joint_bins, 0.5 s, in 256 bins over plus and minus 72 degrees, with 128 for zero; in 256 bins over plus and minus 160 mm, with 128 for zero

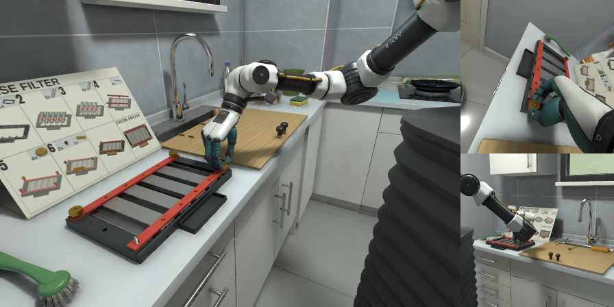R joints 1 47 107 65 -68 -29, 429 -361 45, -1 0 -100, 77 64 0, 17, tips 15 32 123, 24 64 125, 6 64 125, -10 40 63, -21 39 57. Torso joints 356. Base. Camera 489 249 359, -12 -90 -43, -99 14 -2

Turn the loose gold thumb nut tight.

123 106 140 64 119 197 5 128 128 128 128 128 128 128 128 128 128 128 124 128 129 125 128 128 128 128
